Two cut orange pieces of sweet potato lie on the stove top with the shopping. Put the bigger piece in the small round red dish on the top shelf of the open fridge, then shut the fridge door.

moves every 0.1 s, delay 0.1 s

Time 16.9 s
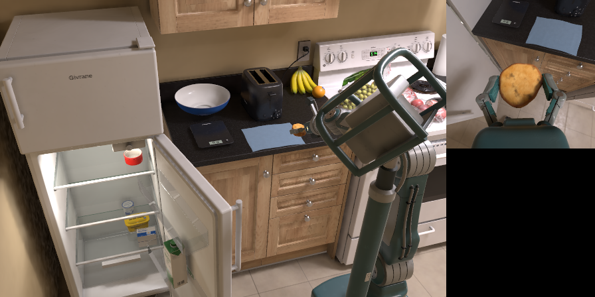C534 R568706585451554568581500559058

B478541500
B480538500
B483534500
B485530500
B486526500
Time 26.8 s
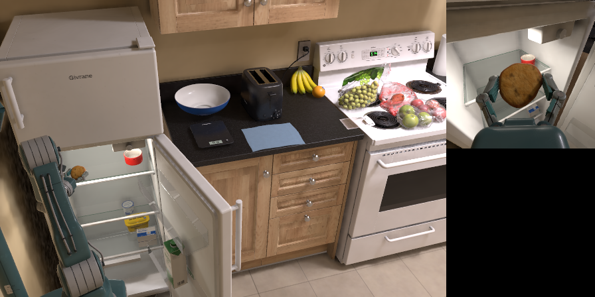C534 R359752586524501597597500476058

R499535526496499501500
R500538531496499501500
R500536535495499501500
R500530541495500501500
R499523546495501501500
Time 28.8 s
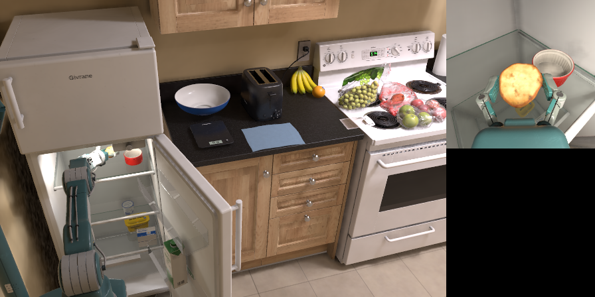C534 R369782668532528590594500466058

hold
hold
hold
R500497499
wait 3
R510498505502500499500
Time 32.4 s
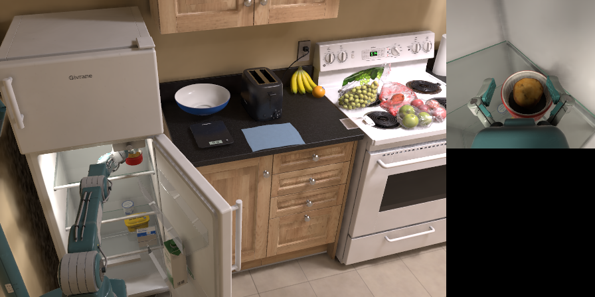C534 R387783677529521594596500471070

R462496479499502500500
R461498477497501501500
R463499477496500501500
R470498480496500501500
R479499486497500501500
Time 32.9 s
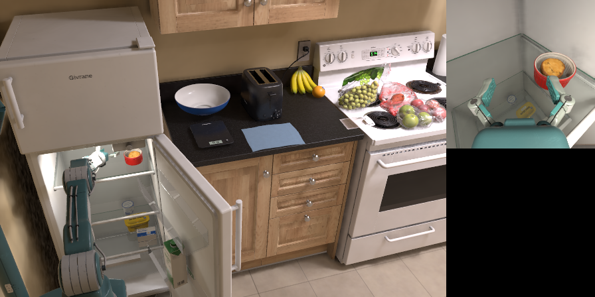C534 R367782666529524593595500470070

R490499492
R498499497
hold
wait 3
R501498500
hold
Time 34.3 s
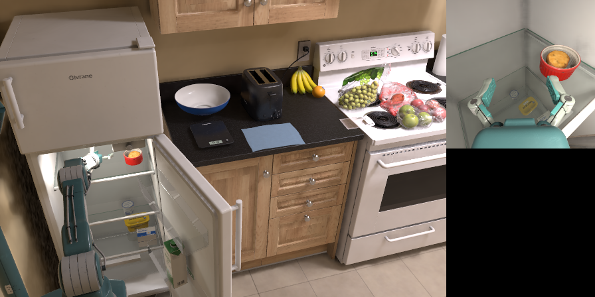C534 R363782661529526592595500470070

B455488508
B448485509
B442484511
B439483512
B437483511
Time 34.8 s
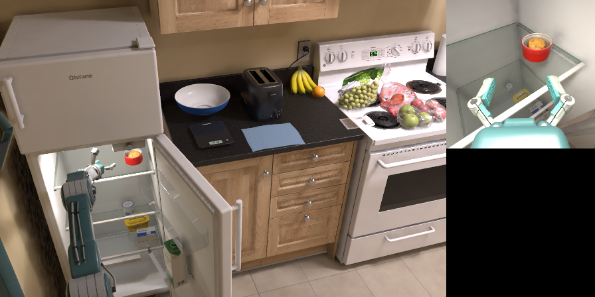C534 R370782640526526593596500473070

B439483511
B443485511
B450486510
B458489508
B468491506
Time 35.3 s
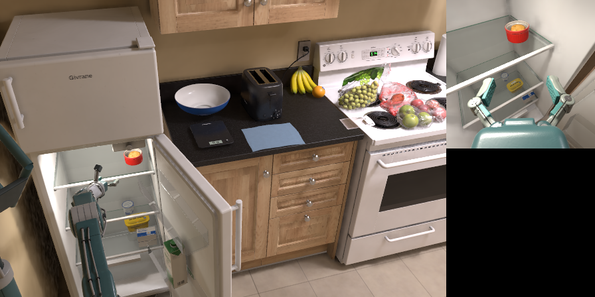C534 R379782610522526594597500477070

B479495504
B491498502
hold
hold
hold
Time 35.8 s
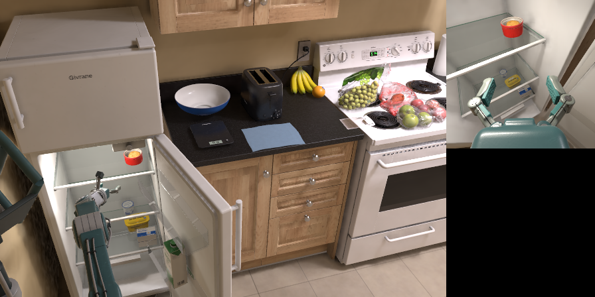C534 R383782602521526594598500478070

hold
hold
R504492495497498499500
R508486490494495498500
R513476483492491497500
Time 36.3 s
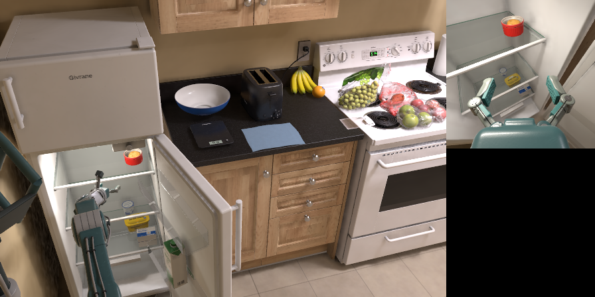C534 R383780600519528594598498480070

R517470477489489496500
R520463473488487495500
R521461470488485496500
R523459469489485497500
R523458468491485497491
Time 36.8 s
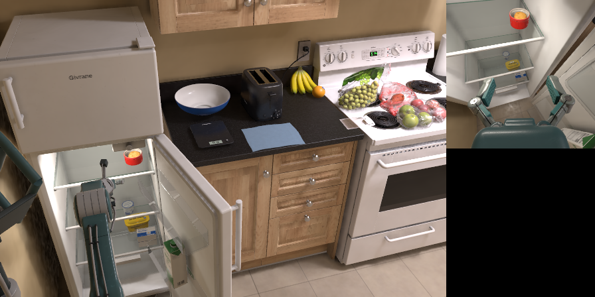C534 R393761585499547588599489507070

R524458468492485498500
R526459469493485498484
R529461470495486498500
R533463471496487498489
R537465474496488498500
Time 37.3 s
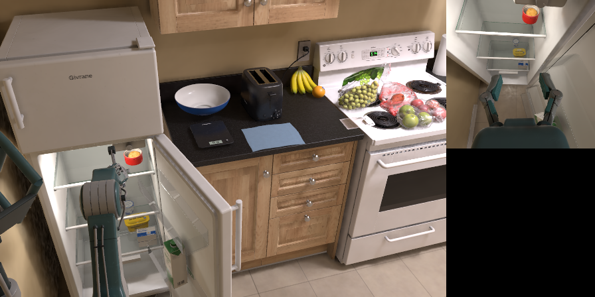C534 R405742570481556580594487531051

R541467476496488497488
R545471479497489497500
R547473482497490497489
R550477486497491497500
R552480489497492497489
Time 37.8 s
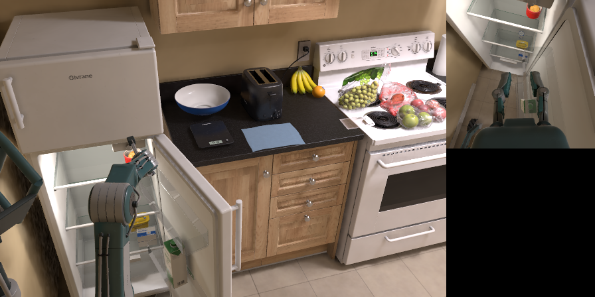C534 R430726557468563571584485552026

R554484492497492497500
R555487493497491497490
R556490495497491497500
R557491497497491497490
R556492497498491497500
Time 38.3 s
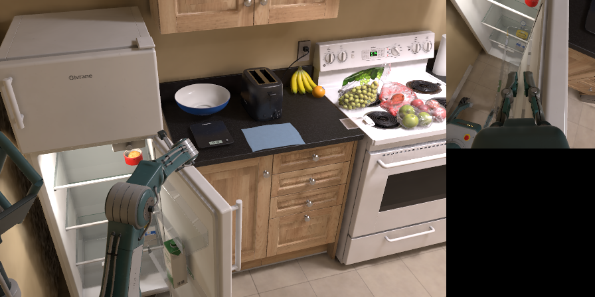C534 R459720553461569561574484565002

R556492497498491496500
R555491497498490496500
R555493496498490496500
R553500496498490496500
R549510496497489496500
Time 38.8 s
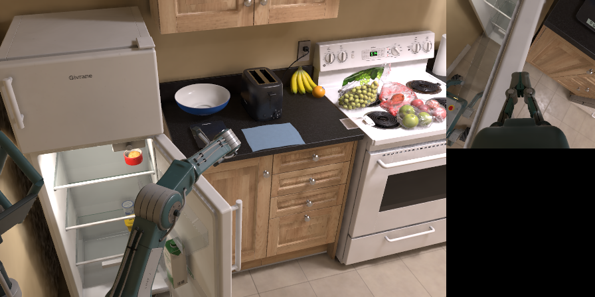C534 R486717551456574551561483577000

R535525497494487498500
R519538498491485501500
R507543498490484502500
R500540497492485502500
R498530497494489502500
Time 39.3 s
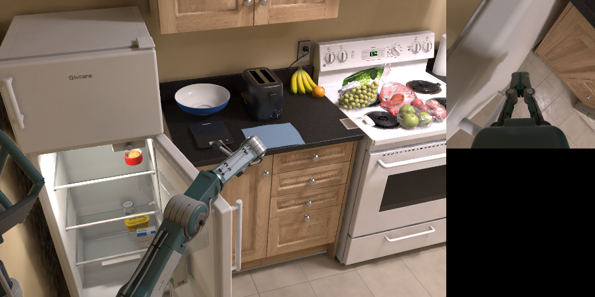C534 R500734550446579528539495592000

R498520498496492501500
R499509498498496500500
R499502499499499500500
hold
hold
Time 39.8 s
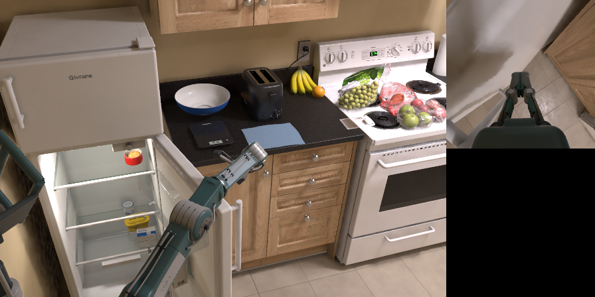C534 R499742550442579518530500595000

R499498498
hold
R496498496
R490498493500500501500
R485497489501501501500
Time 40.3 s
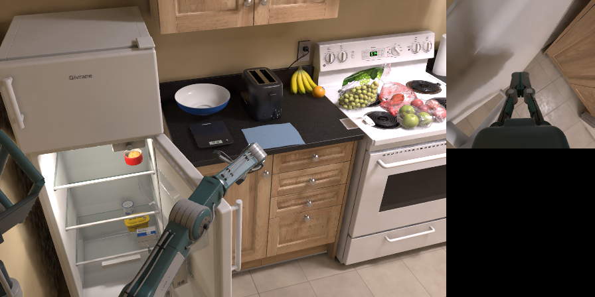C534 R497742549441579518530500595000

R483497487
R481497486500501500500
R480498486500501501500
R476498484500502502500
R473498483500503502500
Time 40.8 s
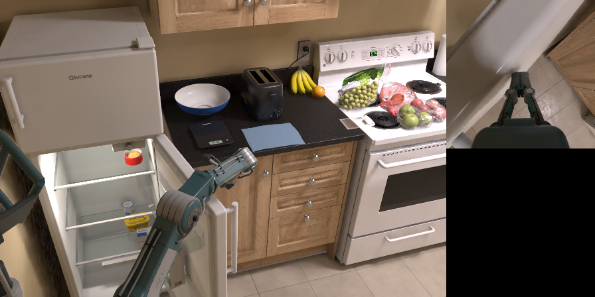C534 R489742543441578520532500595000

R468497482501503502500
R462497480501504502500
R455497479501505503500
R450498479501506504500
R447498481501506504500
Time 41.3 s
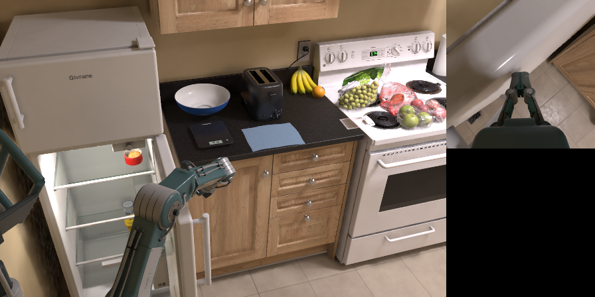C534 R469742534440575527540499592000

R436498481500505506500
R438498485501506504500
R435498489501504505500
R443497495502505504500
R445498499502506504500
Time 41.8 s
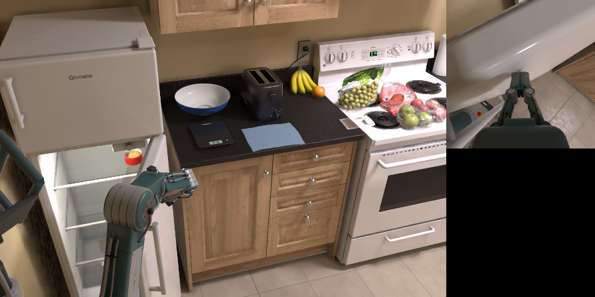C534 R438742528438570536550500586000

R446499503502507504500
R445499507502507505500
R446498510502506504500
R447498513503506504500
R448498517503505504500
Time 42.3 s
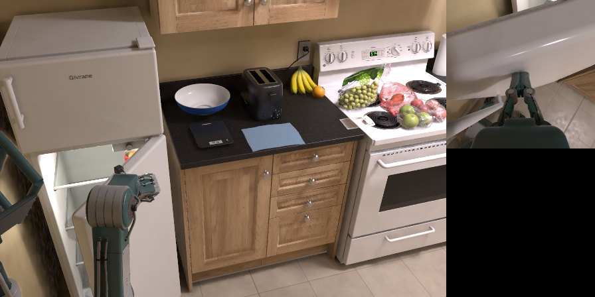C534 R406743534439563548562500579000

R448498521503504503500
R450498524503503503500
R451498527503503504500
R453498531503503504500
R455498533503502504500
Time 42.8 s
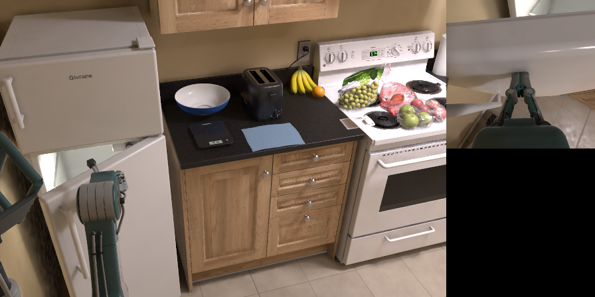C534 R382743546439558554566500575000

R459498535504502504500
R463498536504503504500
R468498535504503504500
R474498532504502504500
R480498529503502503500
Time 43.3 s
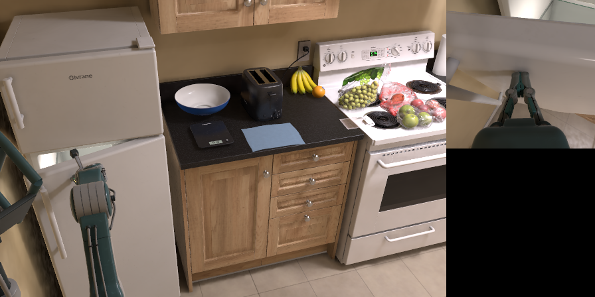C534 R362743565438551560569500572000

R485498525503502502500
R489498521503501502500
R491498519502501502500
R491498518502501502500
R491498518502501502500
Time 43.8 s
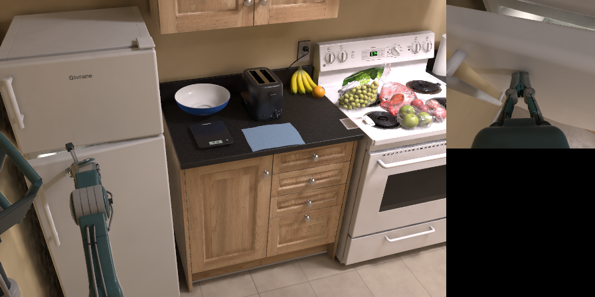C534 R354743577437546563571500570000

R492498518502501502500
R492498517502501502500
R493498516
R495498514501501501500
R497498510501501501500
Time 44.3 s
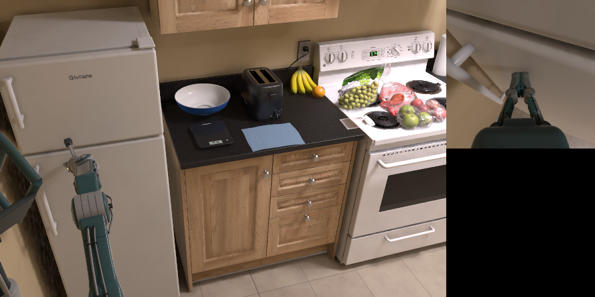C534 R349743588437543565572500569000

hold
hold
hold
hold
hold
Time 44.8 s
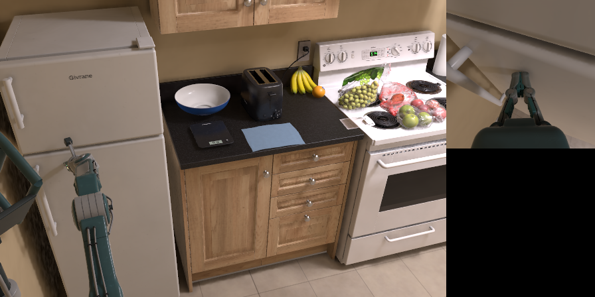C534 R349743588437542565572500569000

hold
hold
hold
hold
R502495494499501499500
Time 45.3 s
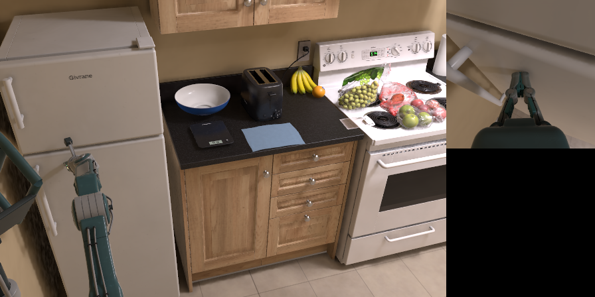C534 R349743588437542565572500569000

R506493481497501497540
R511490465495500495540
R515487454494499494540
R517486449493499493540
R516488451493500493536
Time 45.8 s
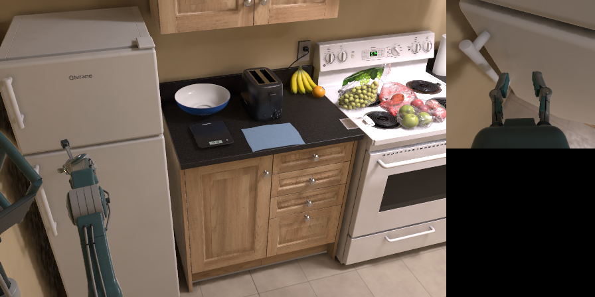C534 R353739573441552562572500569043

R513491461494500494500
R509493473495500496500
R506496486
R503498495499500499500
hold
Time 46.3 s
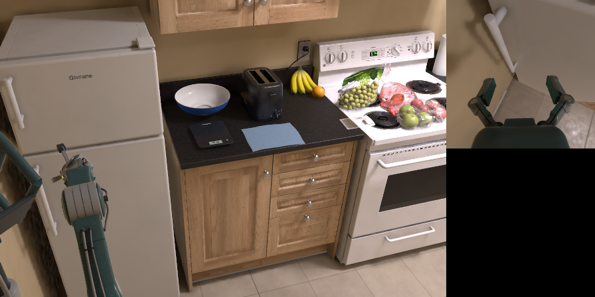C534 R357736558445560558573500569070

hold
hold
hold
hold
hold
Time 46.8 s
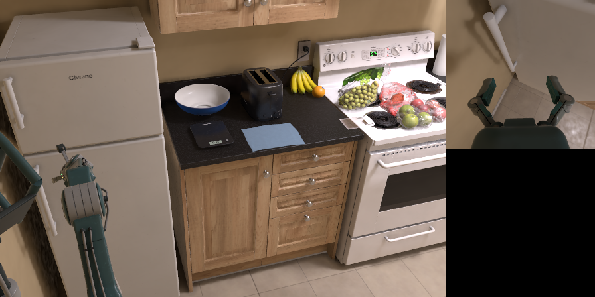C534 R357736558445561558573500569070

hold
R501498499
hold
hold
hold
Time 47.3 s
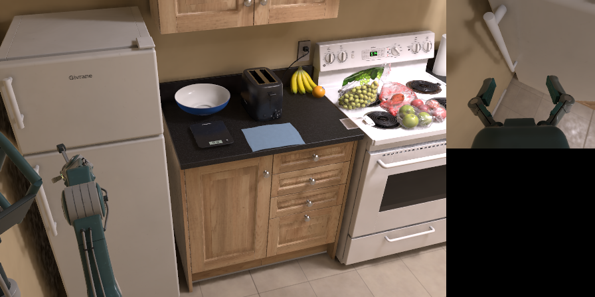C534 R357736558445561558573500569070

done
